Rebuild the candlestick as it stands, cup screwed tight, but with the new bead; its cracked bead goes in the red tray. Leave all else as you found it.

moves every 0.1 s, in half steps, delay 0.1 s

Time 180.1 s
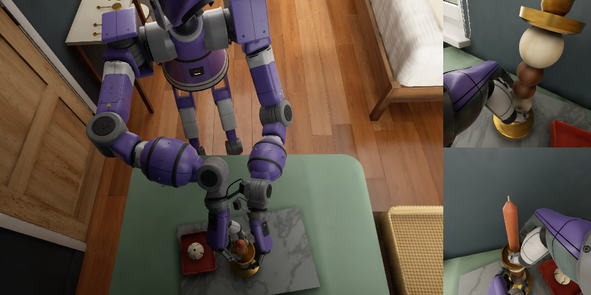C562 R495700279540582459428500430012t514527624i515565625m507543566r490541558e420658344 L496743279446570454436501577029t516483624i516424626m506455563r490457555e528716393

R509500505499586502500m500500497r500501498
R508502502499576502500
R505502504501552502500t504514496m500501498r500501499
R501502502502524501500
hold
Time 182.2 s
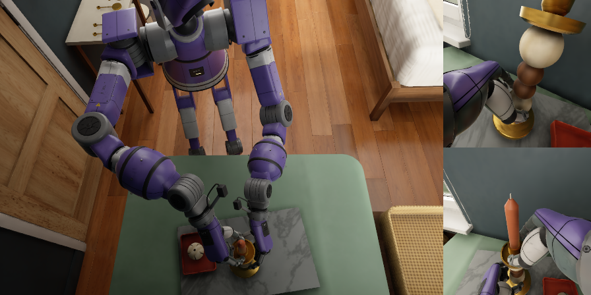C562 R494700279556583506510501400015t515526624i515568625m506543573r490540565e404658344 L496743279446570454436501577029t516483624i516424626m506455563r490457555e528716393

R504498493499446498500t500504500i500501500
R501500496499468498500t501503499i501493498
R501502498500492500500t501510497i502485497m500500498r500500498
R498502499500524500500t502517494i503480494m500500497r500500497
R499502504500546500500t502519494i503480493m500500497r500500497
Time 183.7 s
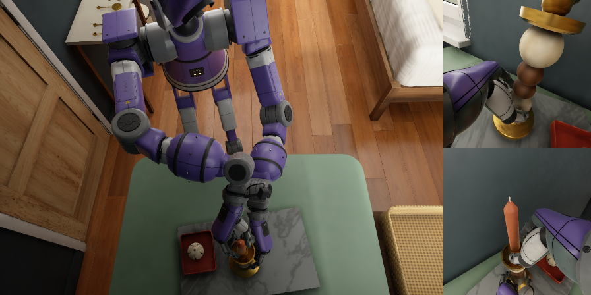C562 R495700279529582450414500449011t513528624i516565625m506543564r490542557e439658348 L496743279446570454436501577029t516483624i516424626m506455563r490457555e528717393

Rt501500500i501500500m500500501r500500501
R498502499502492501500t501499500i501500500r500499501
R495502496502456501500t500498500i500501500
R492502493502434501500t500498500i500501500
R492502493502416501500t500498500i500502500
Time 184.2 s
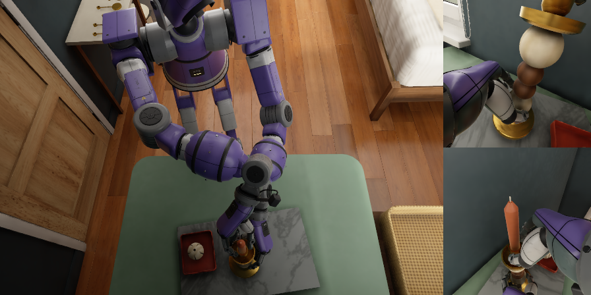C562 R495700279529582450414500449015t514525624i516567626m506544565r490541558e432658346 L496743279446570454436501577029t516483624i516424626m506455563r490457555e528717393

R492502493502400501500t500498500
R492502491502394501500
R494502492502400499500i500501500m500499503r500499502
R498502493501410498500t501501500i499498499m500500509r500499508e432502503
R500500492501420498500t501505500i499494499m500500509r500499508
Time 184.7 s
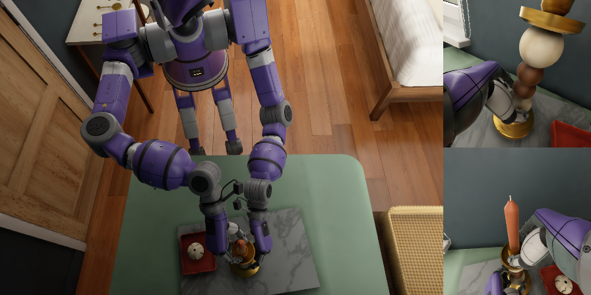C562 R494700279555583489479501402018t514523624i516569626m506543567r490541559e405658344 L496743279446570454436501577029t516483624i516424626m506455563r490457555e528717393

R499498489501430498500i499500500e489504501
R501498490501436498500t501504500
R503498490499440498500t500504500
R502500494499460498500t500501500i500496500
Rt501509498i502489498m500500498r500500498
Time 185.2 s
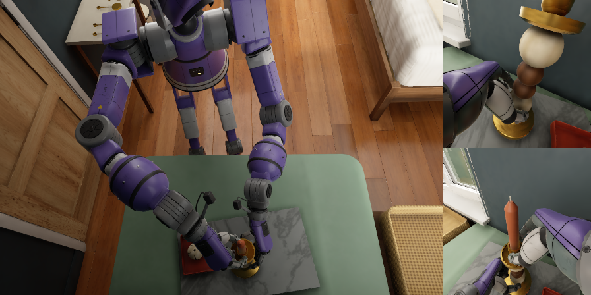C562 R494700278553582521536500407014t515527625i515569626m506543574r490540566e407662344 L496743279446570454436501577029t516483624i516424626m506455563r490457555e528716393

R500500500500516500500t501516495i502482495m500500497r500500497
R499502502500542500500t502519494i503481494m500500497r500500497
R498502506500556500500t502520494i503480494m500500497r500500497e475464501
R498502508500560500500m500500497r500500497e487486500
R500502506502572501500m500500497r500500497e511504499
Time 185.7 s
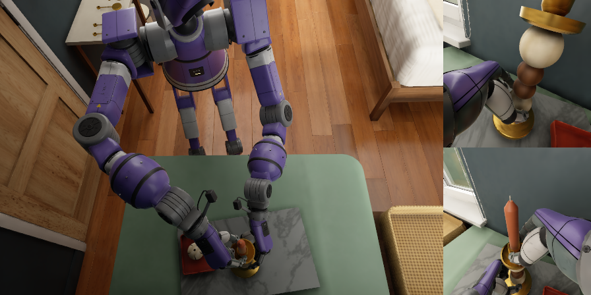C562 R494700279557582507511500401011t515529624i516566626m506543570r490540562e403657344 L496743279446570454436501577029t516483624i516424626m506455563r490457555e528716393

R502502507500584500500i502479493m500500497r500501497
R504502507498598499500
R507502506498606499500m500500497r500501498
R507502506500606500500
R507500504501594502500i503481494m500500497r500501498
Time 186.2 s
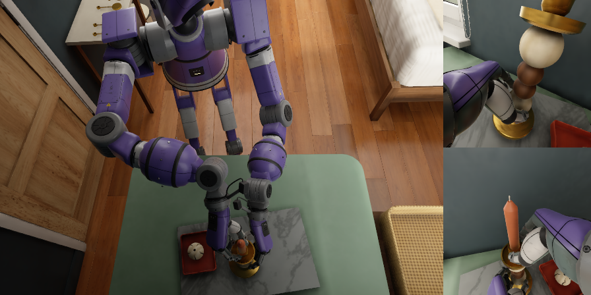C562 R495700279545581463437500423011t515529624i515566625m506543566r490541558e423658345 L496743279446570454436501577029t516483624i516424626m506455563r490457555e528716393

R508500502501582502500
R506502502501568502500t502513496i502488496m500501499
R501502502499540502500t501503499i500497499m500500501r500500501
R500502500500504500500t501499500i500501500r500499501
R495502496500466500500t501499500i500501500
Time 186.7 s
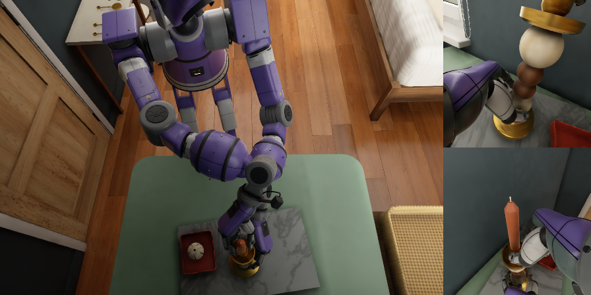C562 R495700279519582446406500467013t514527624i515567625m507544564r490542557e445659351 L496743279445570454436501577029t516483624i516424626m506455563r490457555e528716393

R493502494502438501500t500498500i500501500
R492502493502422501500t500498500i500502500
R492502493502404501500t500497500i500504500
R492502491502392501500t500497500i500503500
R494500492502396499500i500501500m500500503r500500502
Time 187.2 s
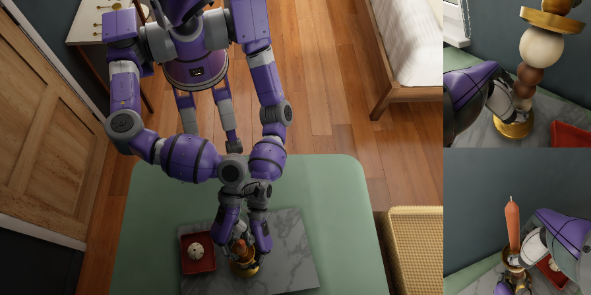C562 R494700279549583473452500412019t515523624i515571625m507543565r490541557e414657344 L496743279446570454436501577029t516483624i516424626m506455563r490457555e528716393

R498500493501408498500t500499500m500500506r500499505e422502502
R500500492501416498500t500506500i500495500m500500509r500499508
R498498491501428498500t500506500e481500501
R499496489501436498500i500494500
R503496490499440498500t500504500i500499500
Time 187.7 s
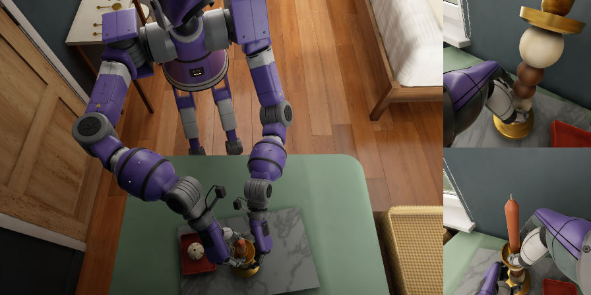C562 R494700279555583508513501401014t515527624i515569626m507543574r490540565e404658344 L496743279446570454436501577029t516483624i516424626m506455563r490457555e528716393

R504500493499452496500t501503499i501495499
Rt501510497i502489497m500500498r500500498
R500500500500506500500t502517495i503483495m500500497r500500497
R499500504499534502500t501514496i502487496m500500497r500500497
R498500506500552500500t501508498i501492498m500500497r500500497
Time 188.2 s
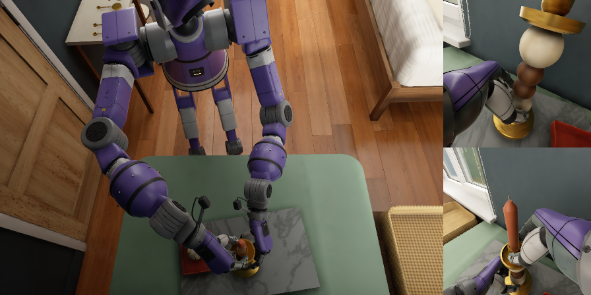C562 R494700278554582519533501406011t515528624i516566625m507543572r490540563e405660344 L496743279446570454436501577029t516483624i516424626m506455563r490457555e528717393

R498502506500556500500t502510497i501490497m500500497r500500497e482478503
R500502506500566500500t502512497i502487496m500500497r500500497e502504501
R502502507500582500500t502513497i502485496m500500497r500501497
R504500507500594500500t502515496i502483495m500500497r500501497
R506500508500606500500t502517495i502481494m500500497
